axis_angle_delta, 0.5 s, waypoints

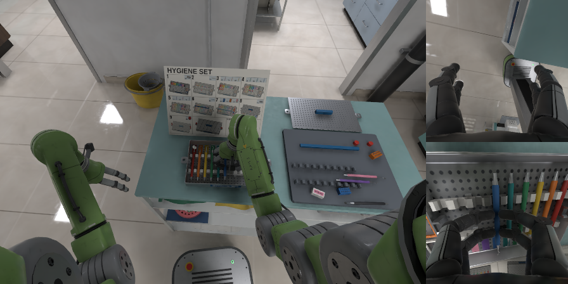R 475 -93 887, 2 17 -98, 14 97 18, 4, tips 18 -10 131, 18 10 131, -18 10 131, -18 -10 131. L 381 335 987, 0 0 -100, 0 -100 0, 126, tips 18 74 147, 18 -74 147, -18 -74 147, -18 74 147. Base. Head -6 57. Camera 102 -6 1643, 54 -5 -84, -10 -100 0

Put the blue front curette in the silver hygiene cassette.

right position: 0.0 0.0 -0.9; rotation: -0.27 -0.54 0.80 1.0; gripper: 0.7; thumb: 0.0 -0.2 0.0; index: 0.0 0.1 0.0; middle: 0.0 0.2 0.0; ring: 0.0 -0.1 0.0
left position: 0.0 0.0 0.0
base: 0.0 0.0 -0.1
